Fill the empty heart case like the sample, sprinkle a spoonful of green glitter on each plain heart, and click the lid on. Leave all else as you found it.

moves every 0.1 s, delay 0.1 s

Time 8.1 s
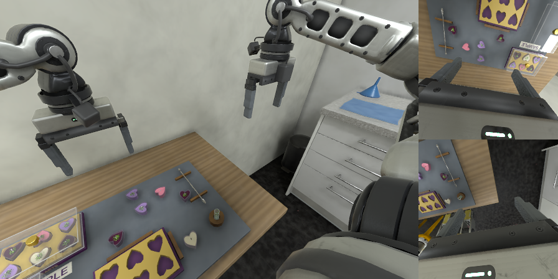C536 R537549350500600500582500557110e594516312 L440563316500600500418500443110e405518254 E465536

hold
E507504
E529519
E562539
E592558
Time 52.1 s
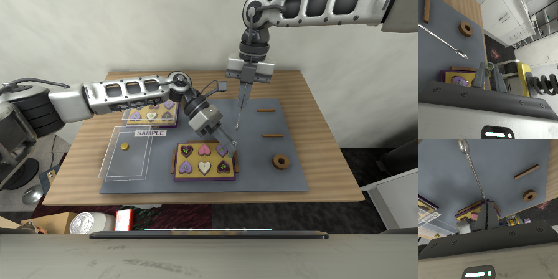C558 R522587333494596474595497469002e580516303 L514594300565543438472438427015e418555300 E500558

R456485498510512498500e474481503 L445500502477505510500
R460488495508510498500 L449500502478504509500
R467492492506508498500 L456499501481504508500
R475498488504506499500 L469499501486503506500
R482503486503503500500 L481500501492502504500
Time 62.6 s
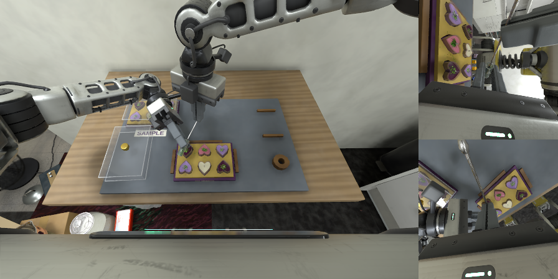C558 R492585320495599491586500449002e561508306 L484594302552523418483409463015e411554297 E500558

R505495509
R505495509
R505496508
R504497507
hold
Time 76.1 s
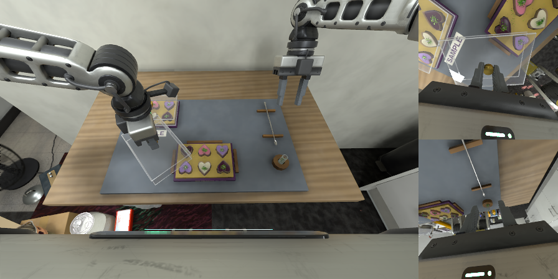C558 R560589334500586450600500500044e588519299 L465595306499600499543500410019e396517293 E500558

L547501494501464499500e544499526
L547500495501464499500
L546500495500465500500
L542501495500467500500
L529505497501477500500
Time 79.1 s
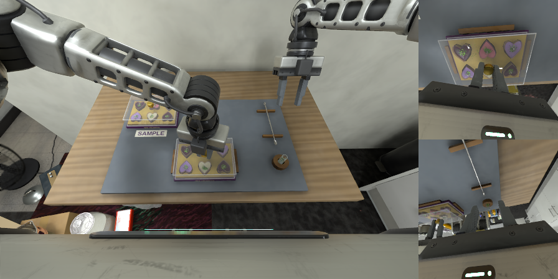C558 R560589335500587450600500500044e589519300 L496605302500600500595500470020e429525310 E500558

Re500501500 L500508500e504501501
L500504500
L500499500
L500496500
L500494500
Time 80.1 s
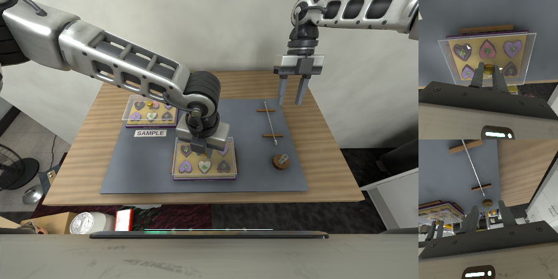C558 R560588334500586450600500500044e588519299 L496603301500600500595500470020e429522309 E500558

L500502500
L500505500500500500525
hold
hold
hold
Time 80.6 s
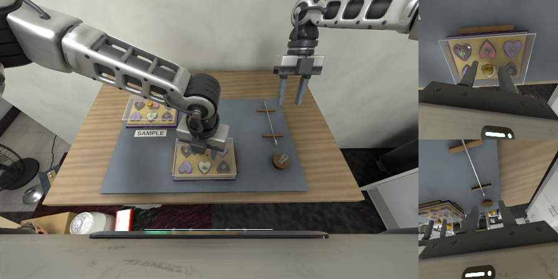C558 R560588334500586450600500500044e588519299 L496604302500600500595500470045e429523309 E500558

L500499500
L499493500
L498485500
L492474500
L485466500
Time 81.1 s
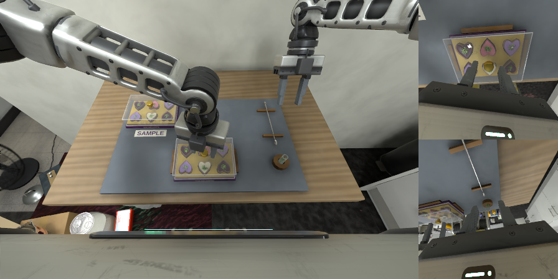C558 R560588334500586450600500500044e588519299 L495599302500600500595500470045e428521309 E500558

L475466499
L468469499
L465472500
L466475500
L474482500
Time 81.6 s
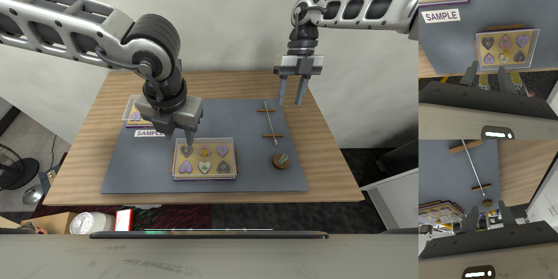C558 R560588334500586450600500500044e588519299 L480582302500600500595500470045e412512302 E500558

L483488500e485492488
L492494500
hold
hold
hold
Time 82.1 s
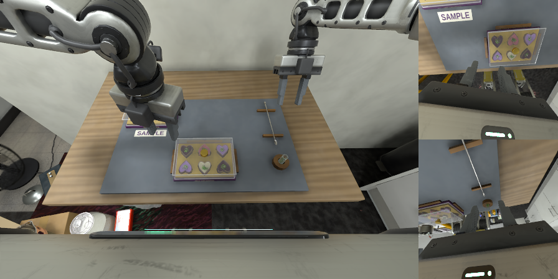C558 R560588334500586450600500500044e588519299 L474577302500600500595500470045e403508296 E500558

hold
hold
hold
hold
hold
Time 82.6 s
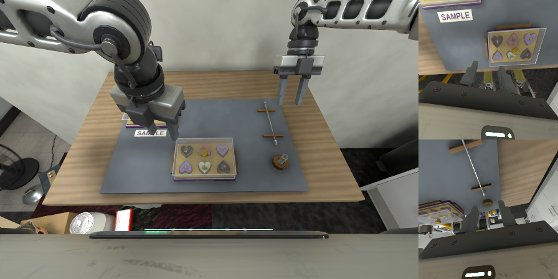C558 R560588334500586450600500500044e588519299 L474577302500600500595500470045e403508296 E500558

hold
hold
hold
hold
hold
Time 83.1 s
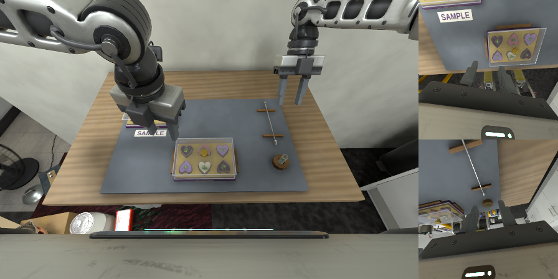C558 R560588334500586450600500500044e588519299 L474577302500600500595500470045e403508296 E500558

hold
hold
hold
hold
hold
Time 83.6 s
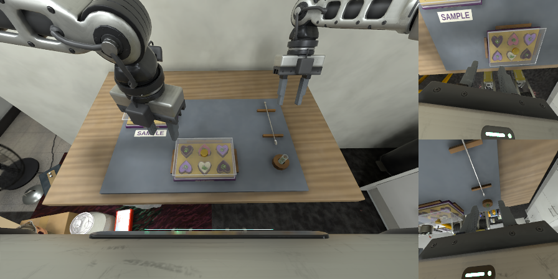C558 R560588334500586450600500500044e588519299 L474577302500600500595500470045e403508296 E500558

done
